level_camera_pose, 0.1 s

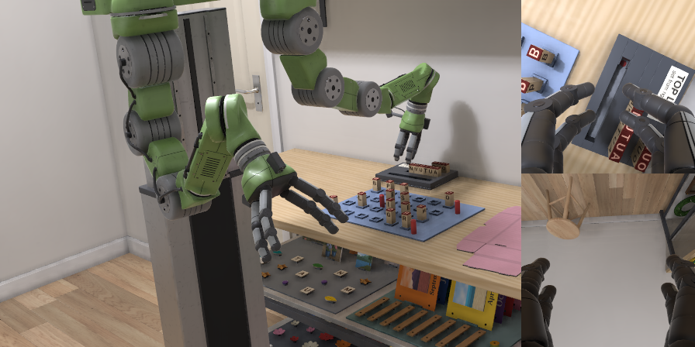R 25 435 1105, 44 71 -55, 77 0 63, 126, tips 18 -74 147, 18 74 147, -18 74 147, -18 -74 147. L 385 627 2173, -24 96 14, 41 -3 91, 30, tips 18 23 147, 18 -23 147, -18 -22 147, -18 22 147. Base. Camera 1518, -3 28 96, 99 10 0
R506609526544571445577500563126t500500500i500500500m500500500r500500500 L596657793476596514541497591030t500500500i500500500m500500500r500500500 B500500500

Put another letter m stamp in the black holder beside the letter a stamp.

R506609526545571445577500563126 L593657782472596505513499599028t500499500i500501500r500499500
